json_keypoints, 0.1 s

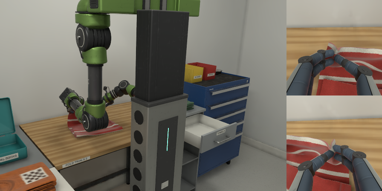R 541 -93 912, 73 6 -68, 8 -100 -1, 0, tips 0 -9 144, 12 5 146, -12 6 146. L 574 95 909, 72 -13 -68, -18 -98 0, 0, tips 0 8 142, 12 -9 144, -12 -8 144. Base. Camera -925 799 1497, 73 -63 -28, -65 -76 3
{"right": {"points": [453.1, -100.8, 993.4, 539.8, -83.2, 911.7, 541.4, -103.1, 911.5], "thumb": [0.0, -8.8, 144.1], "index": [11.5, 4.7, 146.3], "middle": [-11.5, 5.5, 145.7]}, "left": {"points": [487.3, 111.2, 990.1, 572.4, 85.3, 909.0, 576.0, 105.0, 908.9], "thumb": [0.0, 8.5, 141.5], "index": [11.5, -8.5, 144.2], "middle": [-11.5, -7.5, 143.8]}, "base": [0.0, 0.0, 0.000]}

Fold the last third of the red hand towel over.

{"right": {"points": [416.1, -102.0, 984.9, 513.1, -79.1, 917.4, 515.6, -98.9, 917.2], "thumb": [0.0, 11.4, 133.3], "index": [11.5, -12.4, 137.1], "middle": [-11.5, -10.0, 137.9]}, "left": {"points": [449.8, 117.2, 982.9, 545.8, 89.5, 915.5, 549.4, 109.7, 915.6], "thumb": [0.0, -4.9, 134.9], "index": [11.5, 2.8, 139.6], "middle": [-11.5, 2.8, 139.3]}}
